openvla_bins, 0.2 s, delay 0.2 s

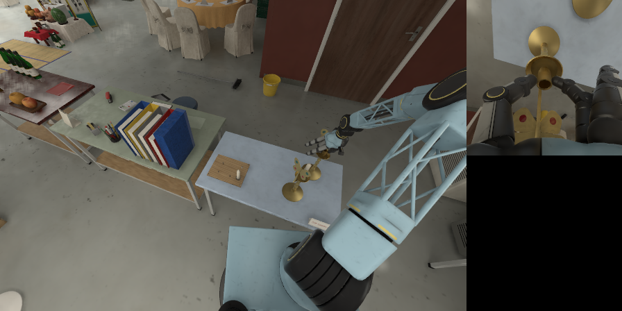R 567 -30 1103, 0 44 90, -100 -7 4, 27, tips 0 -26 175, 30 109 170, 0 24 177, -30 111 168. Base. Camera 1134, 0 -59 -81

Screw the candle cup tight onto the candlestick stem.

128 128 128 127 96 66 6 128 140 125 128 137 121 128 111 122 128 136 122 128 128 128
